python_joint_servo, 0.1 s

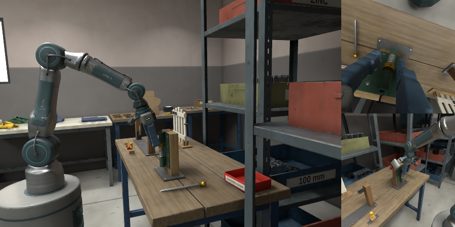R joints 2 6 115 5 44 -17, 519 -7 153, 26 5 -96, -19 98 -1, 42. Torso joints 24. Camera 469 -1078 415, 12 99 -12, 99 -13 -3
arm.servo_j([0.044, 0.097, 2.007, 0.083, 0.774, -0.291])
arm.gripper.move(0.042)
torso.move(0.024)

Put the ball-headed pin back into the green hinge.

arm.servo_j([0.059, 0.062, 2.030, 0.065, 0.831, -0.275])
